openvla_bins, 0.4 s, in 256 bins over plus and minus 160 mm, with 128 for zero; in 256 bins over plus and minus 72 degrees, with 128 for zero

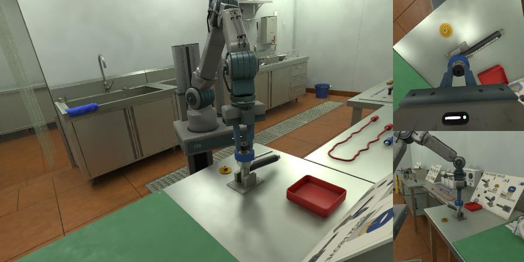R 139 40 653, 10 93 36, 98 -15 12, 26. Base. Camera 1205, -11 -93 -36

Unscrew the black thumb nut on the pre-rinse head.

128 128 128 120 56 99 37 128 128 128
